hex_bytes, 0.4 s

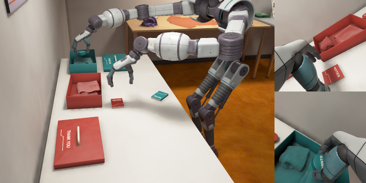R -416 663 1889, 0 100 1, -99 1 -16, 53, tips 22 20 153, 30 94 154, 6 94 155. L -80 642 1321, 0 100 0, 98 0 22, 93, tips 21 -1 153, 30 -114 155, 6 -115 155. Base. Camera 789, 1 47 88, 100 -2 0

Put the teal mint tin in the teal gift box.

6D0826986800800800ACA800800800800800800800800800800800800800800800381800800800800800800800800800800800800
